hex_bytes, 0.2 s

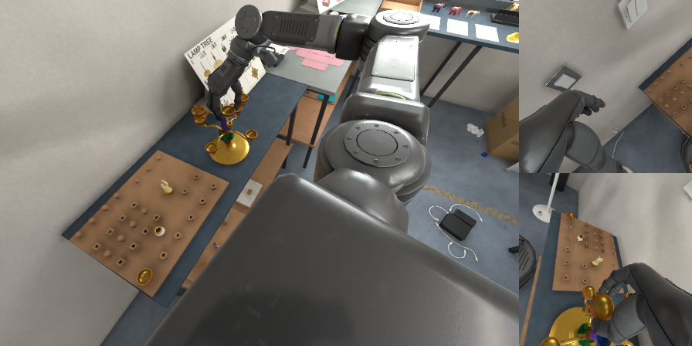R -94 430 505, 0 100 2, -84 1 -55, 35, tips 15 21 124, 24 71 125, 6 71 125, -10 43 55, -22 42 51. L -510 158 -8, 21 97 -15, 79 -26 -56, 96, tips 15 12 123, 21 -106 124, 4 -106 125, -13 -107 122, -28 -104 102. Base. Head -55 57. Camera 699, 0 84 54, 100 0 0

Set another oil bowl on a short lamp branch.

802810807800800800C9F800800800800800800800800800800800800800800800800800800800800800000800800800800800800800800800800800800800800800800800800800800
